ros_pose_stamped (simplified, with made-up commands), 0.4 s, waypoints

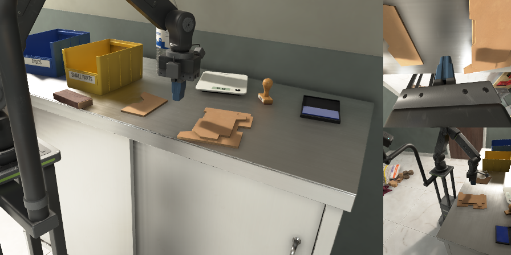R 416 -139 70, 0 0 -100, 31 -95 0, 0. Camera -228 -684 374, 72 55 -43, 63 -78 5
pose: {position: {x: 0.4157, y: -0.1394, z: 0.0699}, orientation: {x: -0.987, y: -0.159, z: -0.001, w: 0.000}}
gripper: {position: 0.0000}

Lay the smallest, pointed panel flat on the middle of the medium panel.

pose: {position: {x: 0.4031, y: -0.0579, z: 0.0649}, orientation: {x: -0.990, y: -0.139, z: -0.001, w: 0.000}}
gripper: {position: 0.0413}
